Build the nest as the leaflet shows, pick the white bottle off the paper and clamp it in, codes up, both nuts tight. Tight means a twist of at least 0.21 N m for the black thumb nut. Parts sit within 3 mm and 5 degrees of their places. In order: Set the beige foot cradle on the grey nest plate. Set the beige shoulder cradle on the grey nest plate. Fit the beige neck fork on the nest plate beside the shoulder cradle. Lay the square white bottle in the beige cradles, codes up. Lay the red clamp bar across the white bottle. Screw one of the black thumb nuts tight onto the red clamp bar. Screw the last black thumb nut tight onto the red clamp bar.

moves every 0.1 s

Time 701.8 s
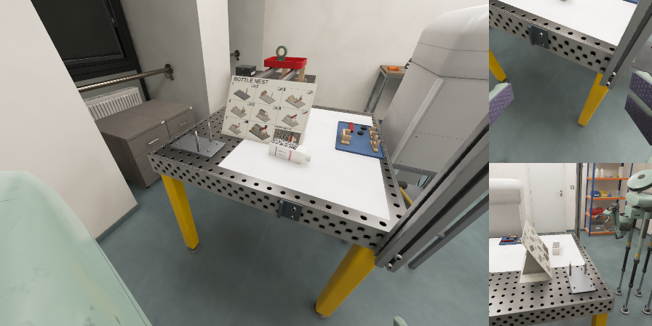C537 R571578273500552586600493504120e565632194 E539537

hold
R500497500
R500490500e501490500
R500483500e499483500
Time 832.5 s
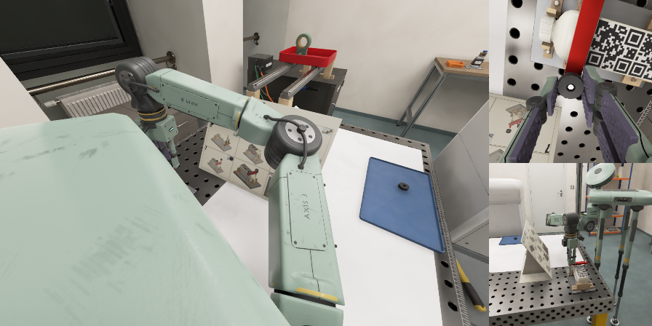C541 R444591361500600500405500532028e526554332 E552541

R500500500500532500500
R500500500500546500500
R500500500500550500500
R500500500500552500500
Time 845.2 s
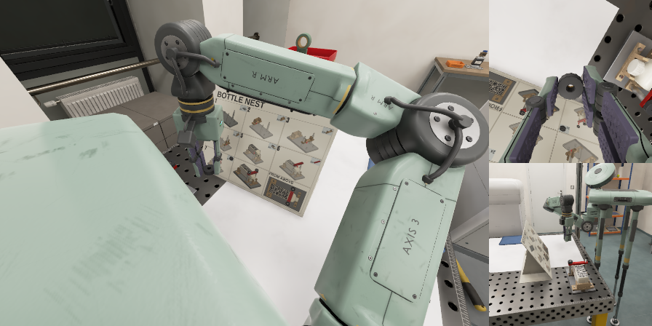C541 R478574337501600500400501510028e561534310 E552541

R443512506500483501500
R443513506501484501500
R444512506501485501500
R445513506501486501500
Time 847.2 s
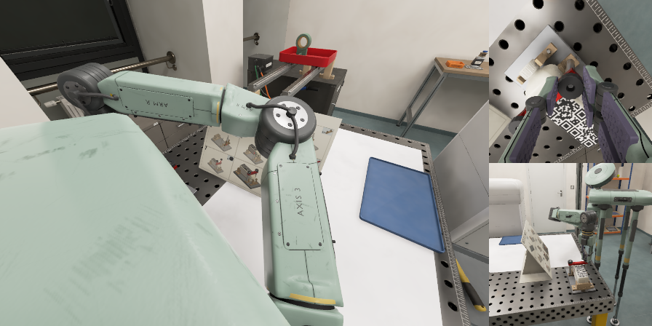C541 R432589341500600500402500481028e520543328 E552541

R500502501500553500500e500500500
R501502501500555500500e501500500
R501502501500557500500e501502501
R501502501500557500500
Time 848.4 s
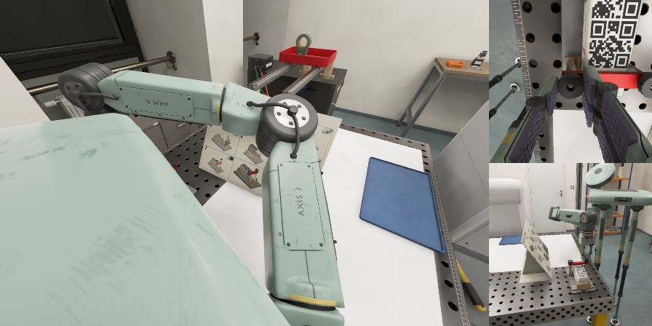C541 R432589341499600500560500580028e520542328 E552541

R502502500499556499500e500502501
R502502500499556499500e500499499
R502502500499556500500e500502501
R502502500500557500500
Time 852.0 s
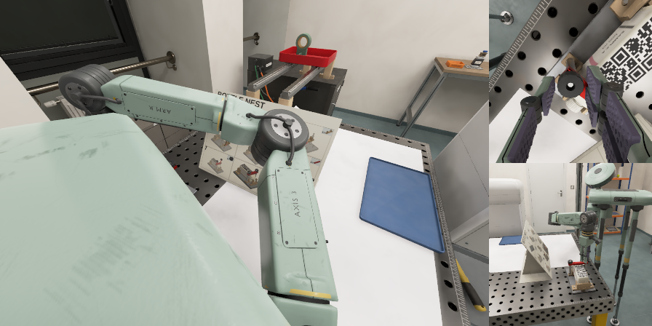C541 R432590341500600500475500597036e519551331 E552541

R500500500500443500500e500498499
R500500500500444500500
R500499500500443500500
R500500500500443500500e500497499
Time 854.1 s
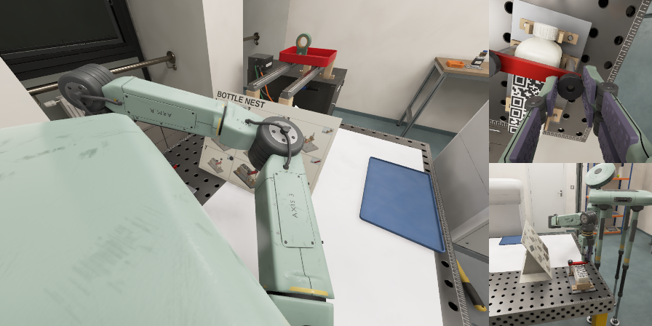C541 R432590341500600500472500404028e518555332 E552541

hold
R500500500500504500500
R500500500500523500490
R500500500500543500500
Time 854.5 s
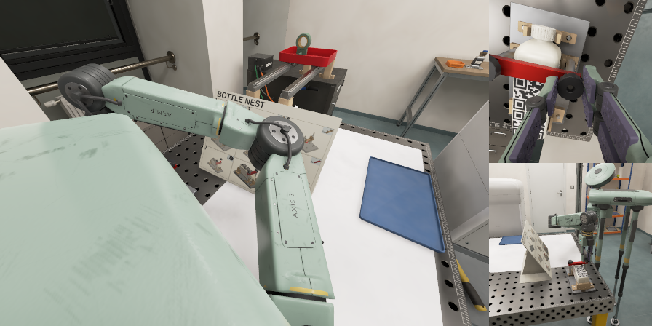C541 R432590341500600500460500408028e518554332 E552541

R500500500500555500500
R500500501499557500500
R501500501499557500500
R501500501500556500500
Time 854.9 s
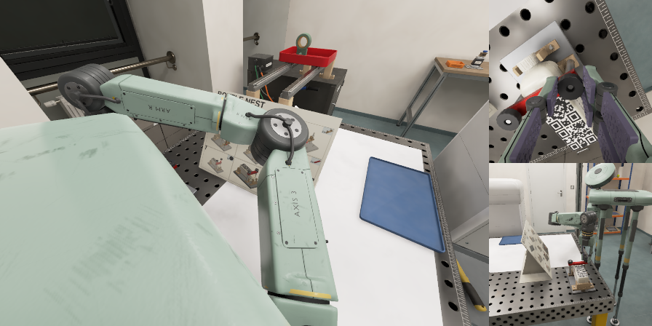C541 R432590341500600500406500466028e519549331 E552541

R501500501500557500500
R501500501500558500500
R501500501500556500500
R501500501500556500500e502489496
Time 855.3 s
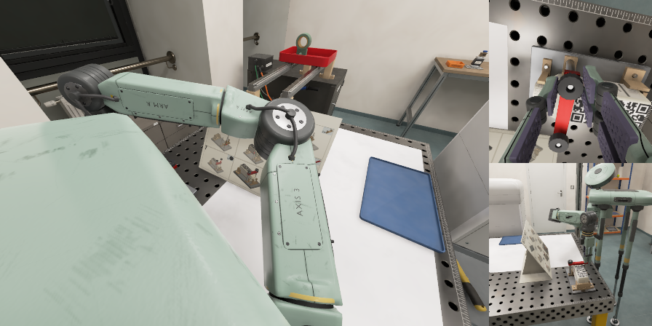C541 R432590341500600500411500546028e520544328 E552541

R502500501500556500500e502495498
R502500501500556500500
R502500501500556500500e501500500
R502500500500557500500
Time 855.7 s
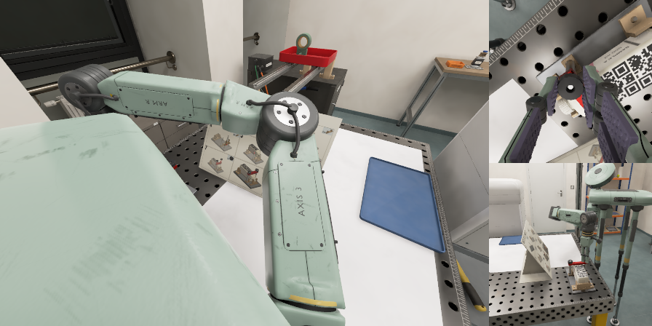C541 R432590341500600500473500596028e520542328 E552541

R502500500500558499500e500502501
R502500500500556499500e500502501
R502500500499556500500e500500500
R502500500499556500500e500501500
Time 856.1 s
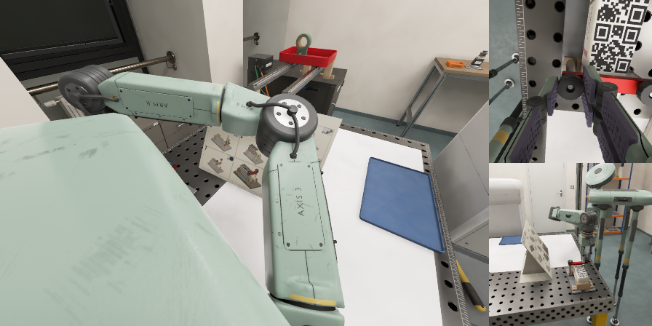C542 R432590341500600500553500584028e520542328 E552541

R502500499499556500500e501499499
R502500499499557500500e500503502
R502500499499557500500e501501501
R502500499499557500500e501502501
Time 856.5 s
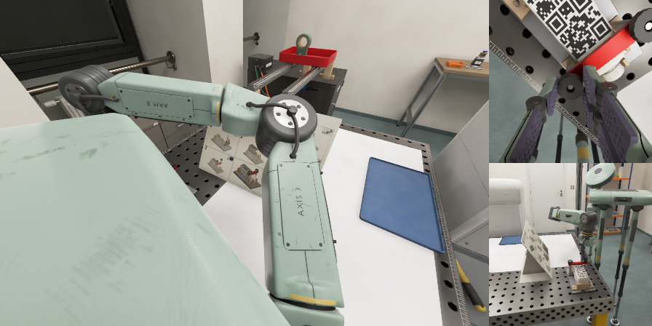C542 R432590341500600501598500519028e520542328 E552541

R501500499499557500500e501501500
R501500499499556500500e502499499
R501500499500556500500e501502501
R501500499500557500500
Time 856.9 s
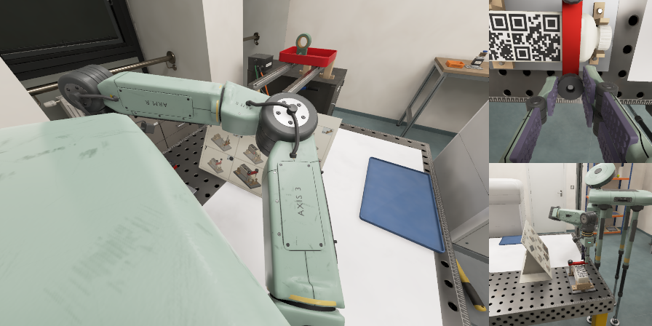C541 R432590341500600500580500440028e520542328 E552541

R501500499500556501500
R501500499500553500500e503487493
R500500499500534500500
hold
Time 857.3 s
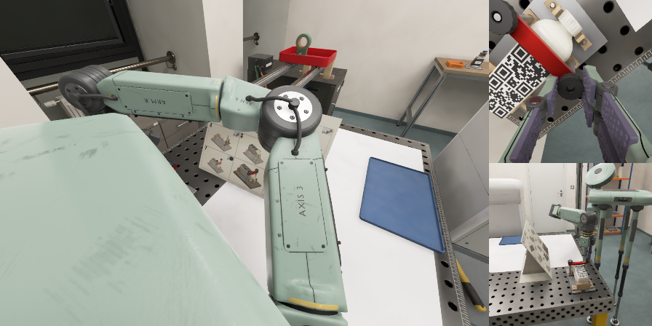C541 R432590341500600500523500403028e521538326 E552541

R500500500500502500500
hold
R500500500500500500510
R500500500500500500508
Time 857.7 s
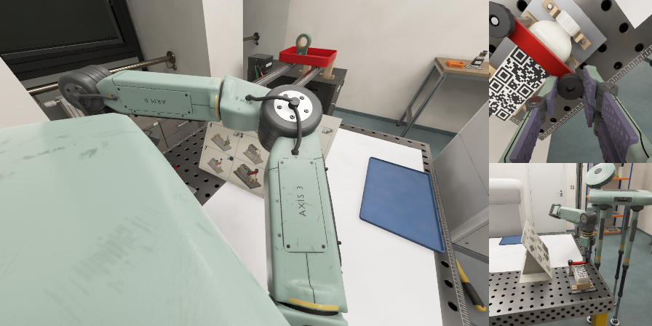C541 R432590341500600500522500402031e521538326 E552541

hold
hold
R500500500500496500500
R500500500500477500500
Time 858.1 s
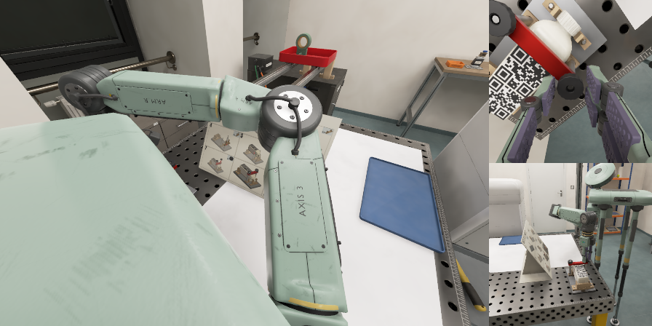C541 R432590341500600500527500404036e521538326 E552541

R500500500500456500500
R500500500500445500500
R500500500500444500500
R500500500500444500500e498517507
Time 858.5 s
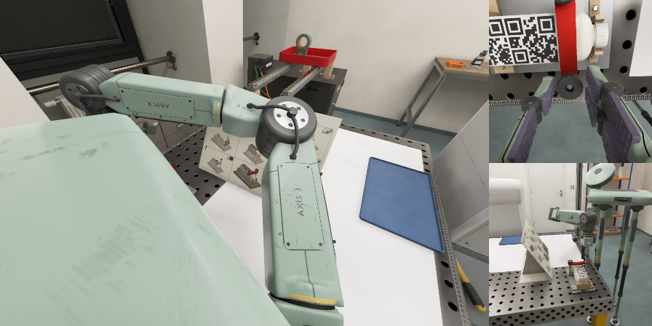C541 R432590341500600500587500451036e520543328 E552541

R500500500500445500500
R500500500500444500500
R500500500501444500500
R500500499501443500500
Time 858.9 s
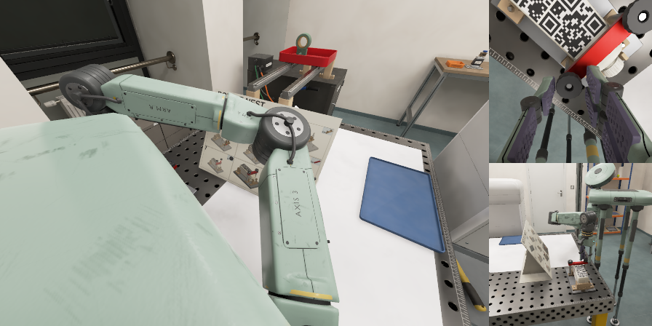C541 R432590341500600500595500530036e520549331 E552541

R500500500500444500500e498506502
R500500500500444499500e499500500
R500500500500443499500
R500500500500443500500e501500500
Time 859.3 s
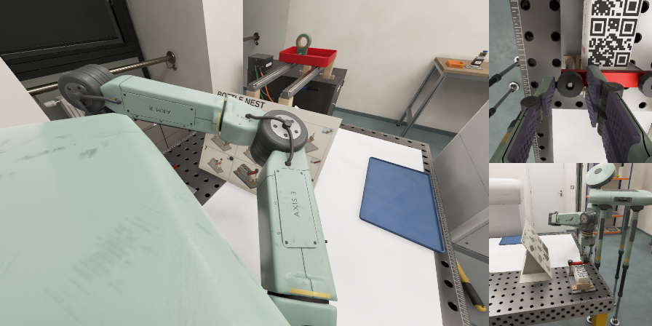C541 R432590341500600500543500590036e519551331 E552541

R500501500500444500500e501497499
R500500500500443500500
R500500500500444500500e500500500
R500500500500443500500e501497499
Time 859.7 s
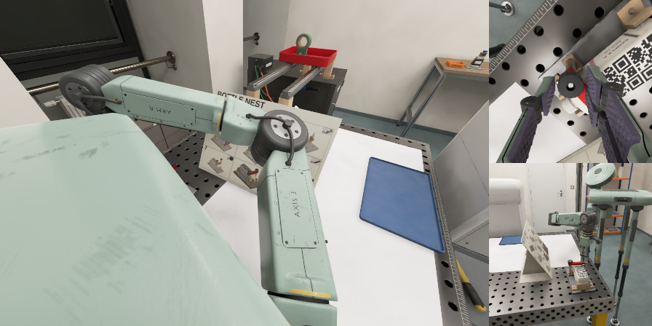C542 R432590341500600500463500593036e519551331 E552541

R500500500500444500500
R500500500500444500500e500502501
R500500500500443500500e501500500
R500500500500443500500
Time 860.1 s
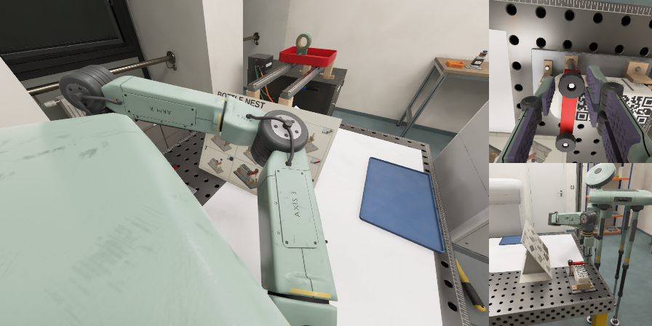C542 R432590341500600500411500545036e519551331 E552541

R500500500500443500500e500500500
R500500500500444500500e501495498
R500499500501444500500
R500500500500444500500e500501500
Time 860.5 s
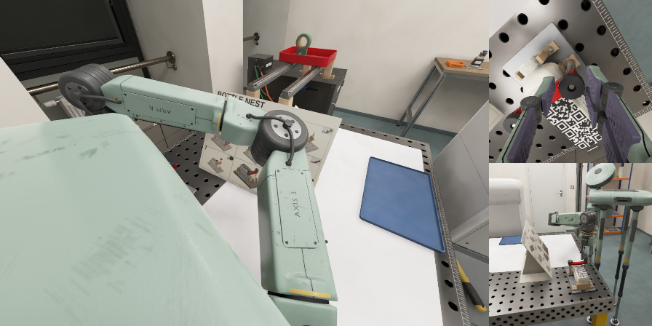C541 R432590341500600500410500456036e519551331 E552541

R500501500500444500500e499498500
R500500500500443500500
R500500500500447500500
R500500501500467500500
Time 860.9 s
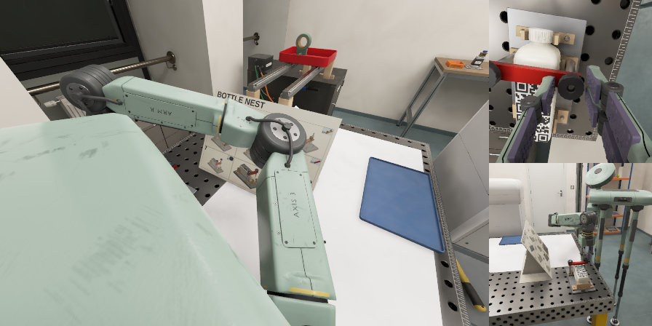C542 R432590341500600500466500406036e519553332 E552541

R500500500
R500500500500498500500
hold
hold
R500500500500500500486
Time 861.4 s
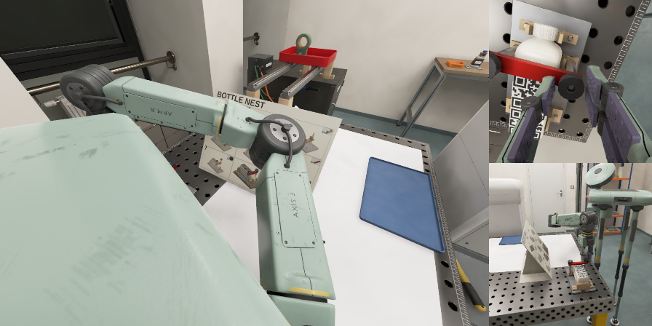C542 R432590341500600500471500404036e518554332 E552541

hold
hold
hold
R500500500
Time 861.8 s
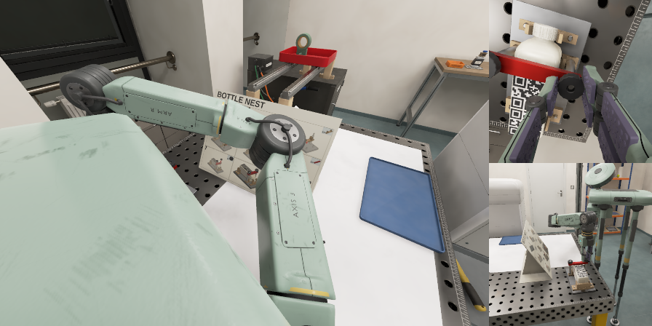C541 R432590341500600500471500404028e518554332 E552541

hold
R500500500501504500500
R500500500500523500492
R500500500500544500500
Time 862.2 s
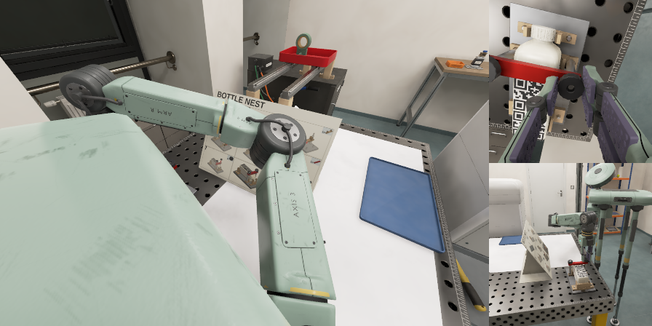C541 R432590341500600500459500409028e519553332 E552541

R500500500500555500500
R500500500500557500500
R500500501500557500500
R500500501500557500500
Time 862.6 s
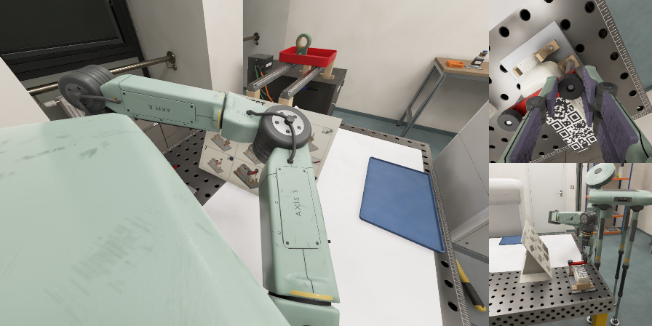C541 R432590341500600500406500467028e520548330 E552541

R500500501500557500500
R501500501500556500500
R501500501500556500500e501493497
R501500501500556500500
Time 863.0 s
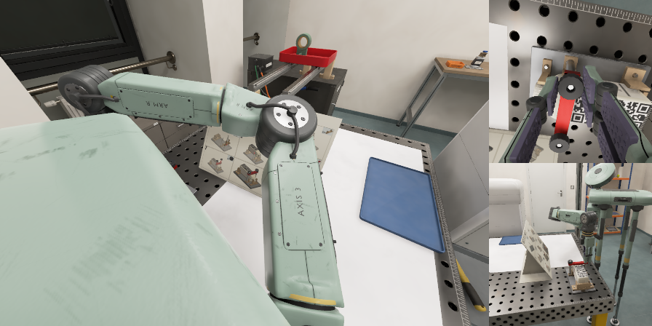C541 R432590341500600500412500547028e520543328 E552541

R501500501500557500500e500500500
R501500501500557500500e500502501
R502500501500557500500
R502500501500556500500e501500500
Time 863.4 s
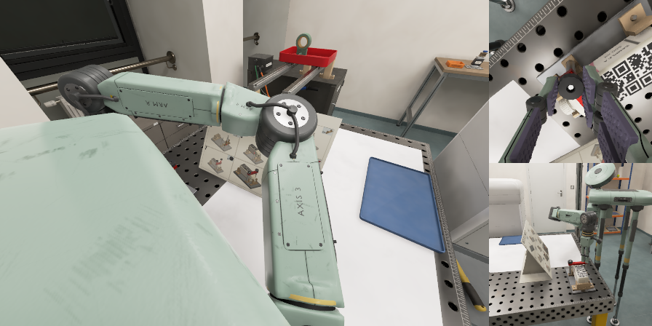C542 R431590341499600500475500597028e520541327 E552541

R502500501500556499500e499502501
R502500500500558499500e500502501
R502500500499558500500e500500500
R502500500499556500500e501499499
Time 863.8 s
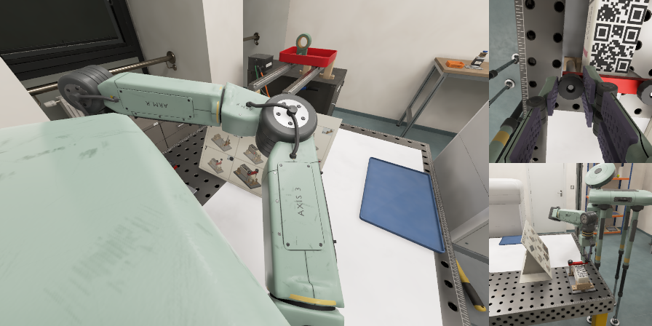C542 R431590341500600501545500589028e520542328 E552541

R502500500499557500500e500502501
R502500499499557500500
R502500499499556500500e500504502
R502500499499557500500
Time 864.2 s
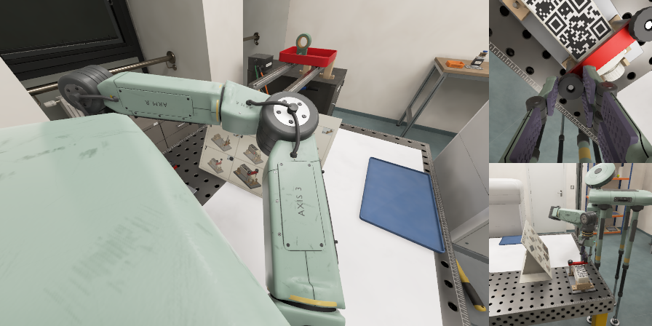C541 R432590341500600501598500518028e520542328 E552541

R501500499499557500500e500503501
R501500499499556500500e501502501
R501500499499556500500e501500500
R501500499500557500500e501502501
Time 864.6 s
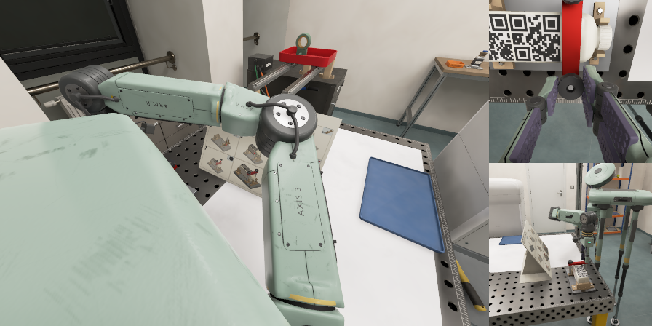C542 R432590341500600500580500440028e520542328 E552541

R501500499500557500500
R500500499500553500500
R500500499500533500500
R500500499500513500500
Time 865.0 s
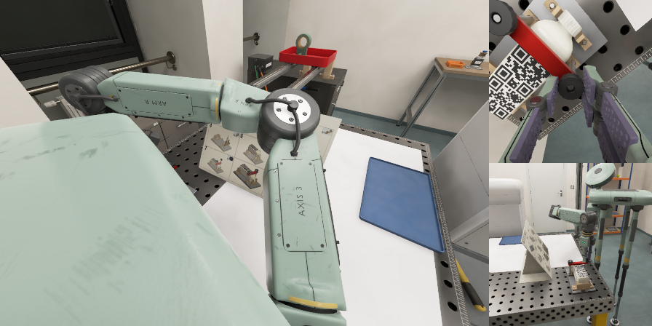C541 R432590341500600500522500402028e520539326 E552541

hold
hold
R500500499500499500510
R500500499500499500508
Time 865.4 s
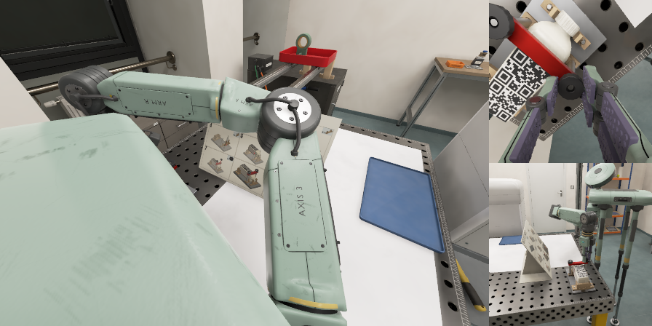C542 R432590341500600500520500402030e520539326 E552541

R500500500
hold
R500500501500497500500
R500500500500477500500e499511505
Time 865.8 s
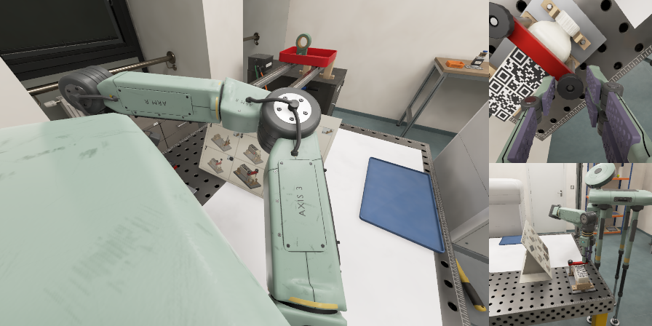C541 R432590341500600500522500402036e520539326 E552541

R500500500500456500500
R500501500500446500500
R499500500500443500500
R500500500500442500500
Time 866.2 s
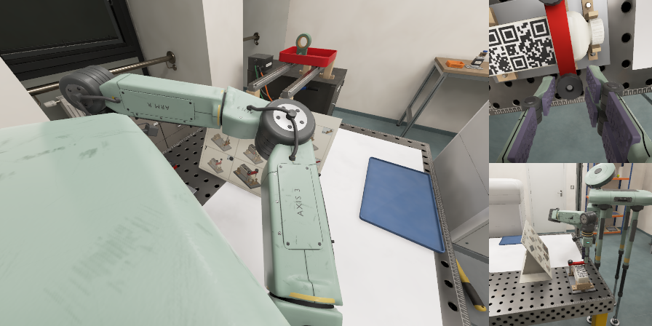C541 R432590341500600500581500441036e520545329 E552541

R500500500500444500500
R500501500500444500500e497514505
R500500500500443500500
R500500500500443500500e499506502
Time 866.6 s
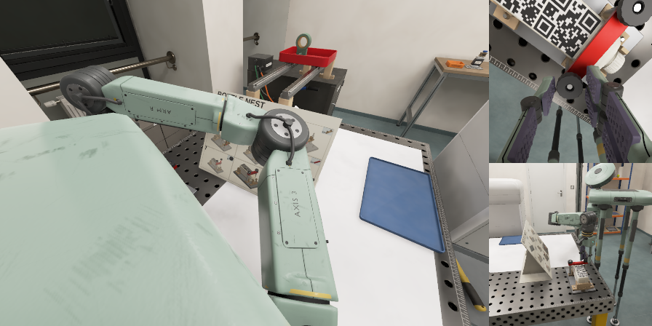C541 R432590341500600500598500519036e519551331 E552541

R500500500501443500500e500499500
R500500500501444500500
R500500500500444500500e500500500
R500501500500444500500e500498499
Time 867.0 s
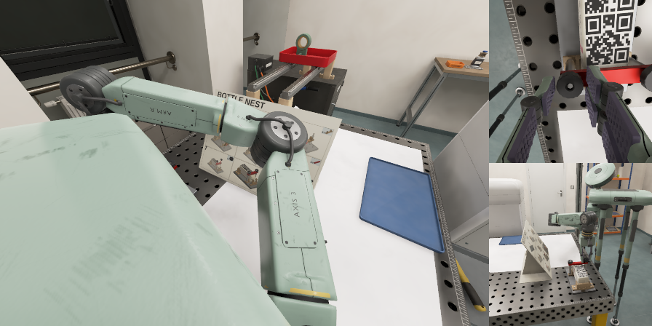C542 R432591341500600500551500586036e519552331 E552541

R500500500500444500500
R500500500500444500500e500500500
R500500500500444500500e501496499
R500500500501442500500
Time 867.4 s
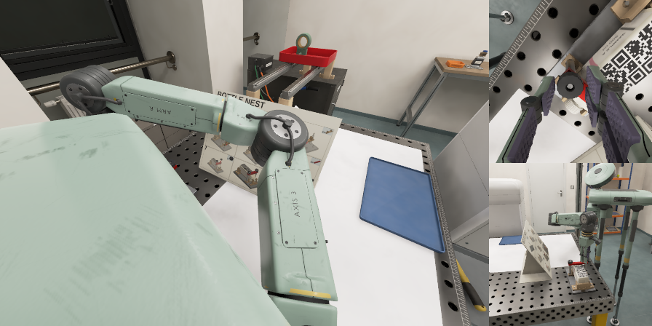C542 R432590341500600500473500596036e519551331 E552541

R500500500500443500500e500501500
R500500500500443500500e500497499
R500499500500443500500
R500500500500444500500e500500500
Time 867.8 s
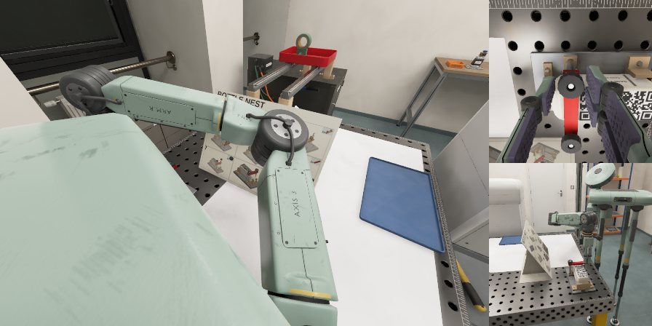C541 R432590341500600500410500545036e519551331 E552541

R500501500500443500500e501497499
R500500500501443500500
R500500500501443500500e500500500
R500500500500444500500e501497499
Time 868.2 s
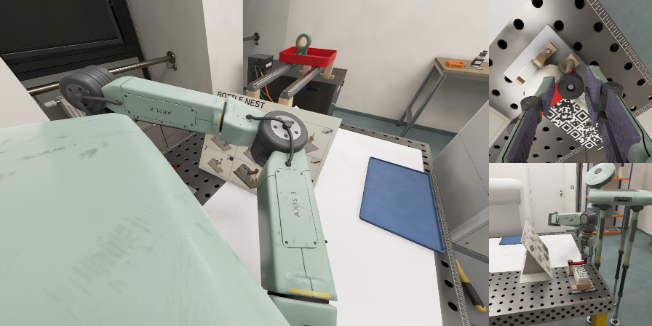C541 R432590341500600500403500474036e519551331 E552541

R500500500500443500500
R500500500500444500500
R500500500500446500500
R500500500500467500500
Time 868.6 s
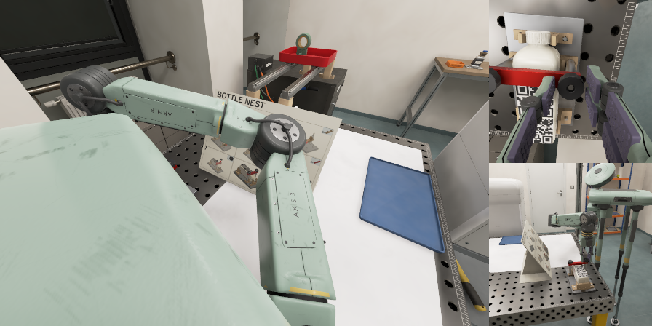C542 R432590341500600500461500408036e518554332 E552541

R500500500501487500500
hold
hold
R500500500500501500486
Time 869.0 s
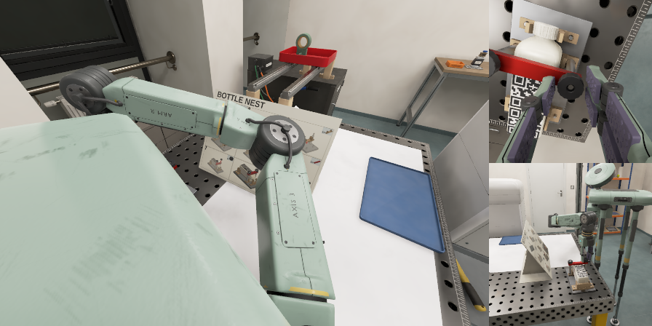C541 R432590341500600500472500404036e518554332 E552541

hold
hold
hold
hold
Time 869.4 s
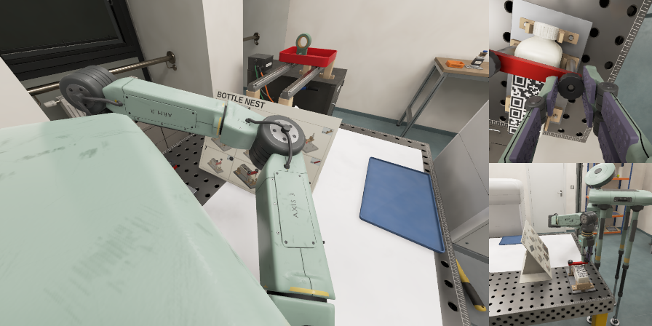C542 R432590341500600501472500404028e518554332 E552541

hold
R500500500500504500500
R500500500499523500490
R500500500499544500500
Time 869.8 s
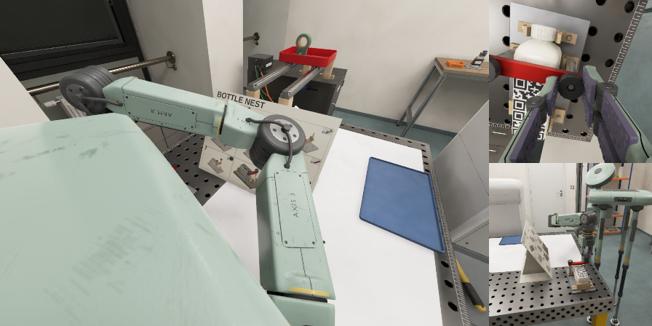C541 R432590341500600500459500409028e519554332 E552541

R500500500500554500500
R500500500500556500500
R500500500500556500500
R500500500500557500500
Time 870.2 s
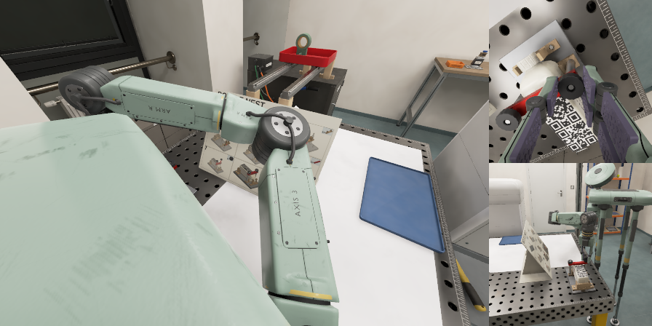C541 R432590341500600500406500465028e519548330 E552541

R500500500500557500500
R500500501500556501500
R500500501500556501500
R500500501500558500500e501498499
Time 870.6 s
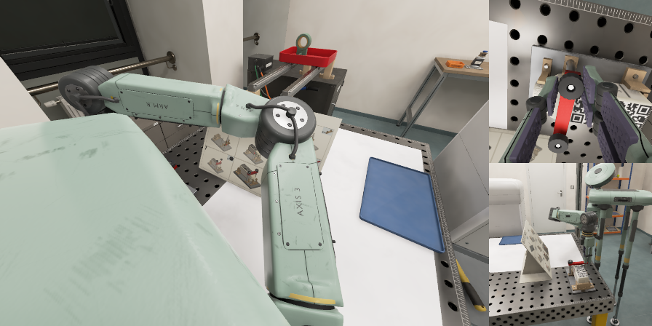C541 R432590341500600500411500545028e520543328 E552541

R501500501500558500500
R501500501500556500500e502496498
R501500501500557500500e501500500
R501500501500557500500
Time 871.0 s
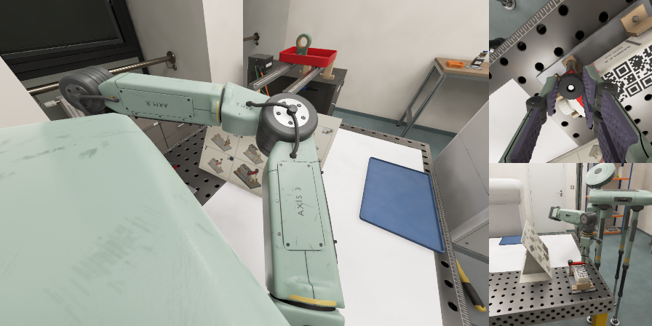C541 R432591341500600500473500596028e520542328 E552541

R501500501500558500500e500503501
R501500501500557500500
R502500500500556500500e500502501
R502500500500557500500e500502501
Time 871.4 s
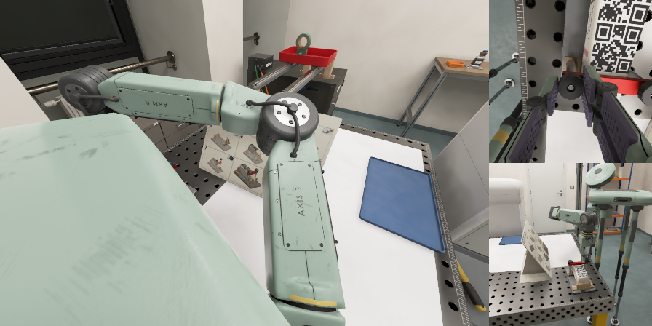C542 R431590341500600500544500590028e520542328 E552541

R502500500499557500500e500500500
R502500500499556500500e500502501
R502500500499556500500
R502500500499557500500e500503502
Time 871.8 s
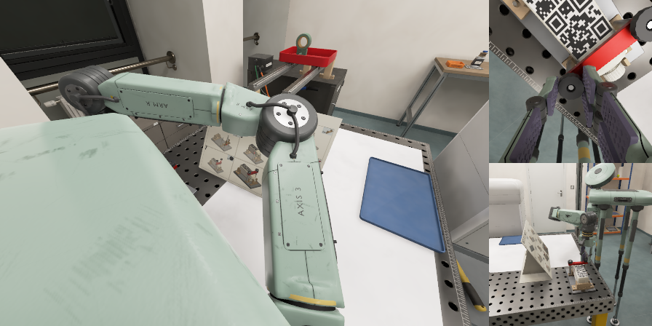C541 R432590341500600501596500528028e520541327 E552541

R501500499499557500500e500502501
R501500499500557500500e500503501
R501500499500557500500e501502501
R501500499499556500500
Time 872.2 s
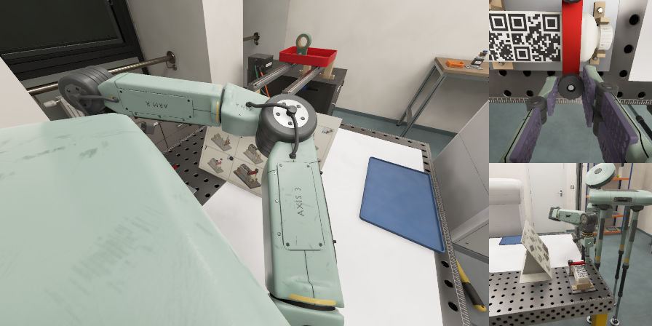C542 R432591341500600500580500439028e520542328 E552541

R501500499499556500500
R501500499500552500500e501491495
R501500499500534500500
R501500499500513500500
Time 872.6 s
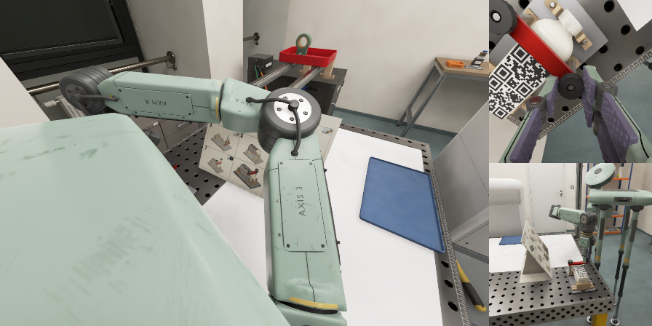C542 R432590341500600500523500403028e521539326 E552541

hold
hold
R500500499500499500510
R500500499500499500508
